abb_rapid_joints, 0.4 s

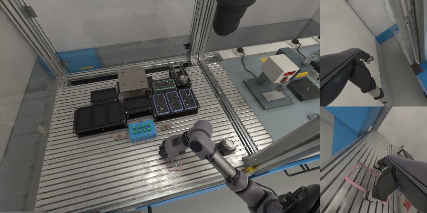R joints -12 17 127 46 -87 -45, 351 -229 846, 0 1 -100, 48 87 1, 65, tips 15 7 125, 24 87 126, 5 87 126, -14 87 122, -35 82 109. L joints 46 64 95 68 -100 -4, 500 574 1250, 3 4 -100, -99 16 -3, 96, tips 15 12 123, 26 -105 124, 5 -106 125, -16 -106 122, -40 -102 103. Torso joints 479. Base. Camera 216 -45 1581, 44 -35 -83, -62 -78 0
T_ROB_R: MoveAbsJ [-12.3,17.0,126.9,46.0,-87.2,-44.9], vmax, fine, tool0;
T_ROB_R: g_MoveTo 65.5;
T_ROB_R: Set_thumb [15.1,6.6,124.5];
T_ROB_R: Set_index [24.1,86.9,125.5];
T_ROB_R: Set_middle [5.0,87.4,125.5];
T_ROB_R: Set_ring [-14.3,86.8,121.8];
T_ROB_R: Set_little [-35.3,81.5,109.5];
T_ROB_L: MoveAbsJ [46.3,64.0,94.9,68.4,-99.7,-4.0], vmax, fine, tool0;
T_ROB_L: g_MoveTo 96.0;
T_ROB_L: Set_thumb [15.0,12.0,123.1];
T_ROB_L: Set_index [25.9,-105.4,124.4];
T_ROB_L: Set_middle [5.0,-106.2,125.3];
T_ROB_L: Set_ring [-16.1,-106.4,121.7];
T_ROB_L: Set_little [-39.7,-102.0,103.2];
Set_torso [479.1];
Set_base [0.0,0.0,0.0];

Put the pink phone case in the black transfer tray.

T_ROB_R: MoveAbsJ [-5.4,12.3,128.6,34.7,-90.2,-28.5], vmax, fine, tool0;
T_ROB_R: g_MoveTo 51.0;
T_ROB_R: Set_thumb [16.3,20.2,124.5];
T_ROB_R: Set_index [23.2,79.1,125.5];
T_ROB_R: Set_middle [5.0,82.7,125.2];
T_ROB_R: Set_ring [-14.3,85.4,121.9];
T_ROB_R: Set_little [-35.7,82.1,109.5];
Set_base [0.0,0.2,0.0];
